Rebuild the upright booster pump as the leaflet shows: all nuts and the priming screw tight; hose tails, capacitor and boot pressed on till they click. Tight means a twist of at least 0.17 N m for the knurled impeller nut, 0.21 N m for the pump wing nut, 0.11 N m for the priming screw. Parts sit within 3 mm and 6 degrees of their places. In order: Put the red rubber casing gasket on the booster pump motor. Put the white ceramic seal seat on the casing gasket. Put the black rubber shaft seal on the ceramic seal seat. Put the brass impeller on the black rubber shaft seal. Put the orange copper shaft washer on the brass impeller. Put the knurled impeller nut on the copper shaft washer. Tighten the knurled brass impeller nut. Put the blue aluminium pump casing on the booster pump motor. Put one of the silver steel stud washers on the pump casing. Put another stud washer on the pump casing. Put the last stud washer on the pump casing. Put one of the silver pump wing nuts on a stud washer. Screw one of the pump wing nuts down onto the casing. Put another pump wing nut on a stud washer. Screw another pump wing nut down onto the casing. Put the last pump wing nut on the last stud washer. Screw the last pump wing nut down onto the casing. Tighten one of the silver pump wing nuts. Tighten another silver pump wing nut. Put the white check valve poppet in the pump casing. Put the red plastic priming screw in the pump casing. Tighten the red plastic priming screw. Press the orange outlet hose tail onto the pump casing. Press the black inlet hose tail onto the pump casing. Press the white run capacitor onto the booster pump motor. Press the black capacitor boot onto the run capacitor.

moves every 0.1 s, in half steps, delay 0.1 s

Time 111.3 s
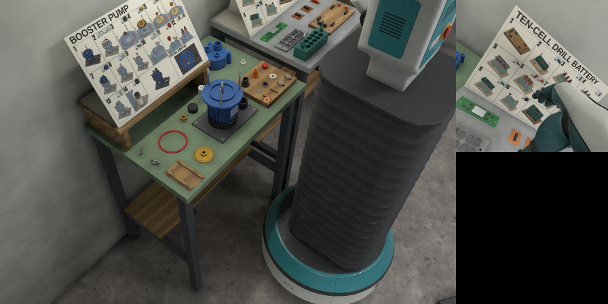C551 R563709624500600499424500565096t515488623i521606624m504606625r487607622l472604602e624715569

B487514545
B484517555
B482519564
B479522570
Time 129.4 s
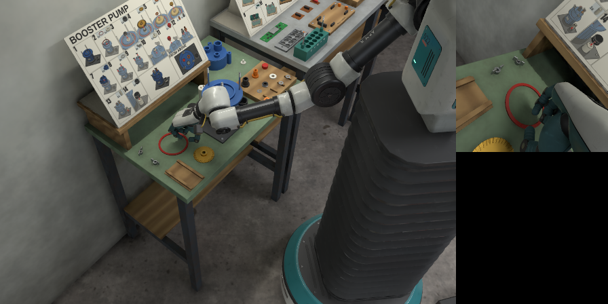C551 R464774487500600500405500532010t517529607i518564608m507543575r490540566l479540559e566708479

R504522487
R504530487
R503526489
R503516494
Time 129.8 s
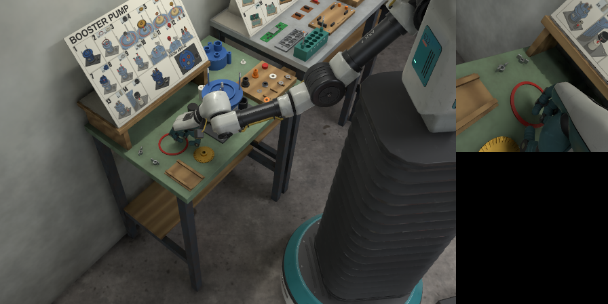C551 R465778485500600500405500532010t517529607i518564608m507543575r490540566l479540559e565707478

R503506496
hold
hold
hold
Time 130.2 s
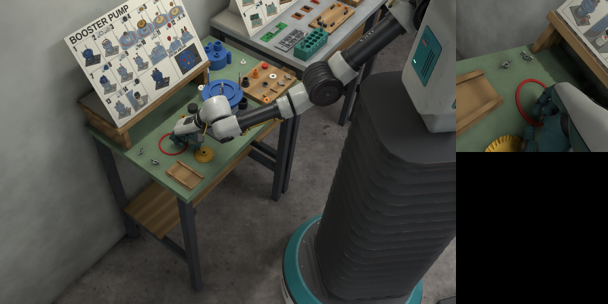C551 R465781484500600500405500532010t517529607i518564608m507543575r490540566l479540559e564706478

Rt500505500i500495500
hold
Ri501495500
Rt500502500i501495500
Ri501495500
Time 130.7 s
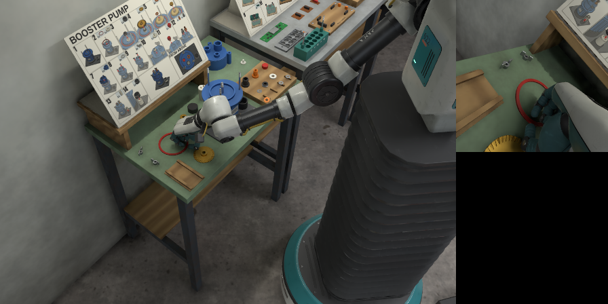C551 R465781484500600500405500532003t517533607i518560608m507543575r490540566l479540559e564706478

Rt500502500i500495500
Rt500503500i500495500
Rt500503500i500499500
Rt500503500i500501500
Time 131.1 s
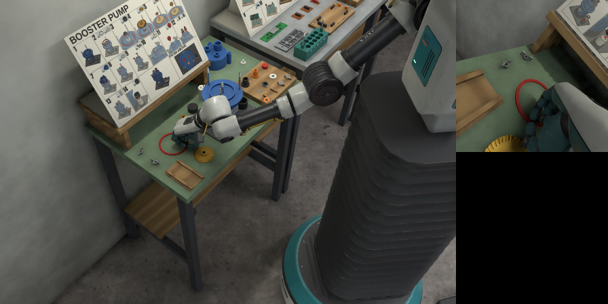C551 R465781484500600500405500532000t517536607i519554608m507543575r490540566l479540559e564706478

Rt500504500
Rt500504500
Rt500502499i500499499
Rt500502498i500496498m500500499r500500499
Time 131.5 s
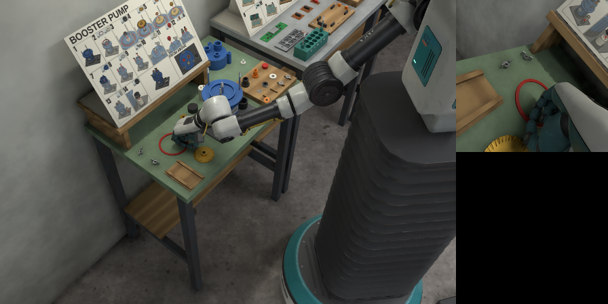C551 R465781484500600500405500532000t517540607i519555608m507544575r490540566l479540559e564706478

Rt501503497i501495497m500500497r500500497l500500497
Ri501496498
Rm500500497r500500497
R502498499m500500497r500500497l501501498
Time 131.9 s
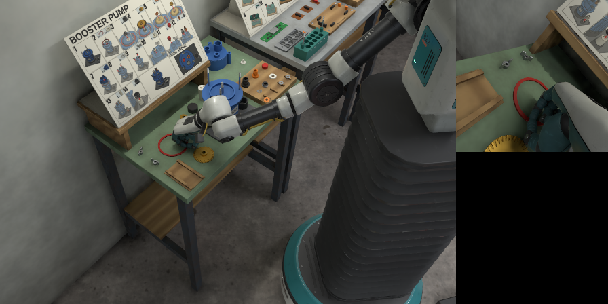C551 R465781484500600500405500532000t518541605i519552607m507544572r490540564l479540557e564706478

Rm500500497r500500497l501501498
Rm500500497r500500497l500501498
Rm500500497r500501498l500500498
Rm500500497r500501498l500500498
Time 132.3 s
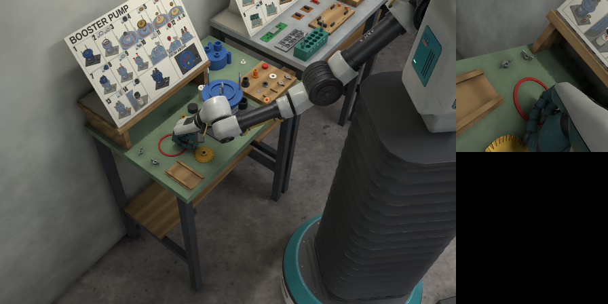C551 R465781484500600500405500532000t518541605i520552607m507544569r490540560l479541554e564706478

Rm500500497
R500488500500496500500t500501500i500499500m500500499
R499476498500492500500t500495502i499505501m500500504r500500503l500500502
R497470499500488500500t500490502i498511501m499500506l500499503
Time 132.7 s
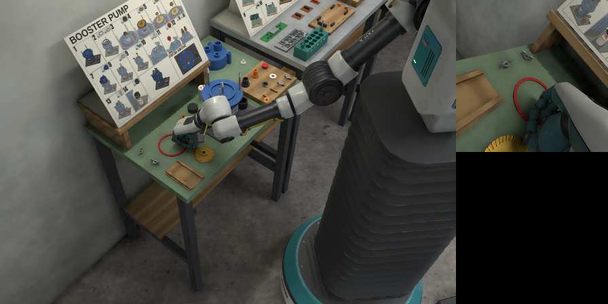C551 R465781484500600500405500531000t518541606i519552607m507544565r490541558l479541552e564706478

R499470498500486500500t500490501i498511501r500500503l500499503
R500478500500488500500t500493500m500501504r500500502l501498503
R502486499t500497499m500500502r500500502l501498503
Rm500500502r500500502l501499502
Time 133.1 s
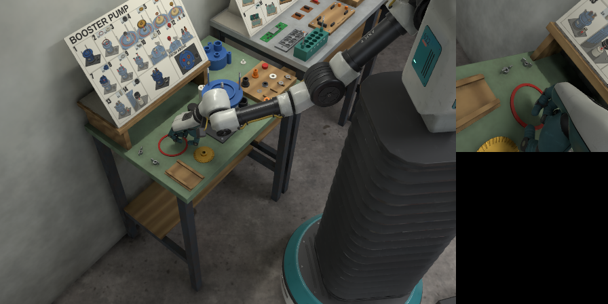C551 R464776485500600500403500524008t518531607i518564608m506544571r490540562l479539556e565708479

Rm500500502r500500502l500500502
Rr500500502
R502500499m500500501r500500502l500501501
R502512499l500501501
R502524499
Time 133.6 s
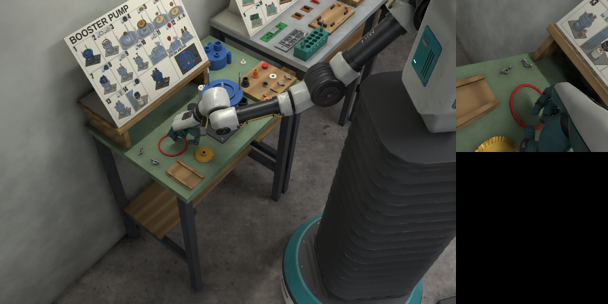C551 R464776485500600500403500523009t518530606i517565608m506544574r490540565l479538559e565708479

R502530499500502500500
R502526499
R502514499
hold
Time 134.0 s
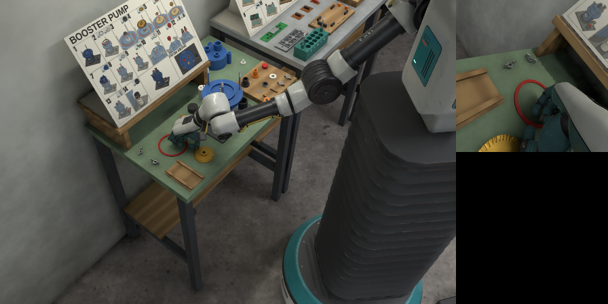C551 R464781485500600500403500524009t518530606i517565608m506544574r490540566l479539560e563706479

hold
R504502498t500501500i500498499
Rt500505500i501495499
Ri501495500
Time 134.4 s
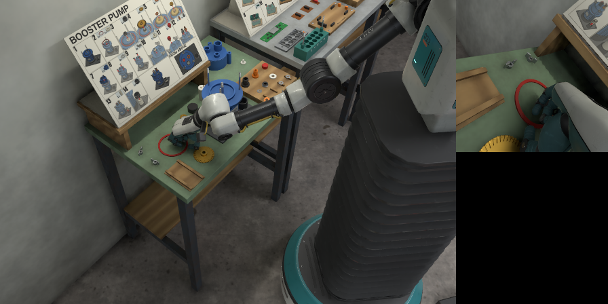C551 R464782485500600500403500524009t517530606i518564608m506544574r490540566l479539560e562705479

Ri500495500
Ri500495500
Rt500501500
Rt500497500i501495500
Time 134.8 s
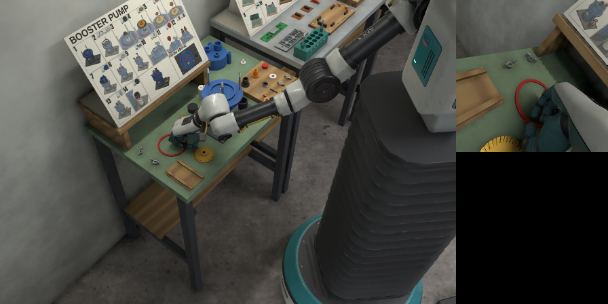C551 R463782485500600500403500524002t517534606i518559608m506544574r490540566l479539560e562705479

Ri500496500
R505498497i500496500
Rt501500500i500501500
Rt500503499i500498499m500500499r500500499l500500499
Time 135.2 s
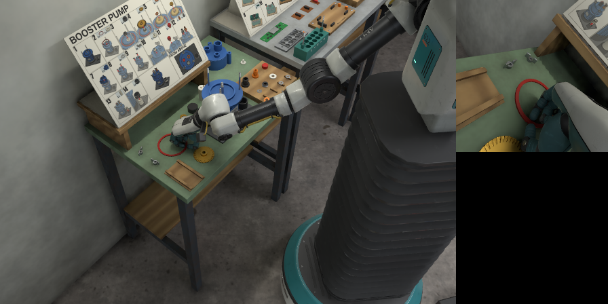C551 R463782485500600500403500524001t517532606i519554608m506544574r490540566l479539560e562705479

Rt501504499m500500497r500500497l501500497
Ri500497499
R504498498t500503499i500497499m500500497r500500497l501500497
Rm500500497r500500497l500500498
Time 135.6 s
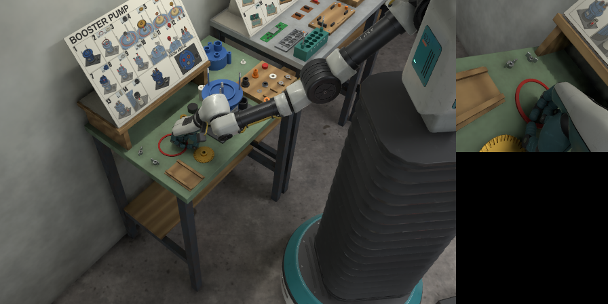C551 R464782485500600500403500524000t518535605i519553607m506544572r490540563l479539557e562705479

R504500498t500503499m500500497l500500498
Ri501497499m500500497r500500497l500500498
Rm500500497l500501498
Rm500500497r500501498l500501498
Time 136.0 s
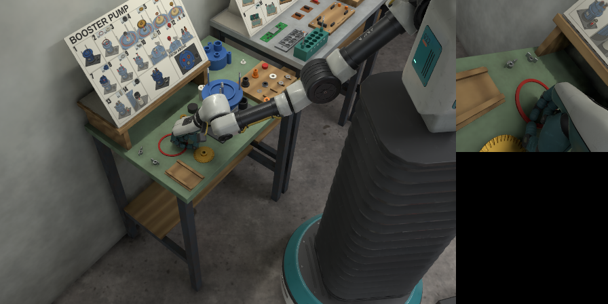C551 R464782485500600500403500524000t518536605i519553607m507544568r491540560l479539555e562705479

hold
hold
Rm500501499r499501499l500501499
R504498498
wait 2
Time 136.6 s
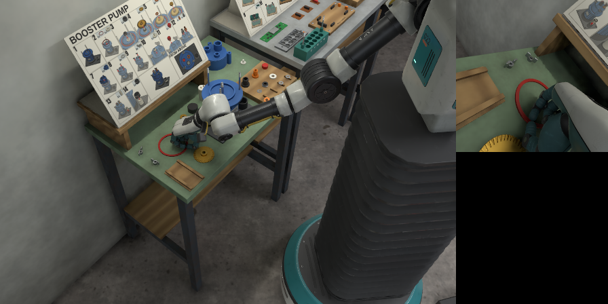C551 R464782485500600500403500524000t518536605i520553607m507545564r490542558l478541552e562705479

hold
R502482499
R503462501
R498430510499498503500
R498408517498498505500
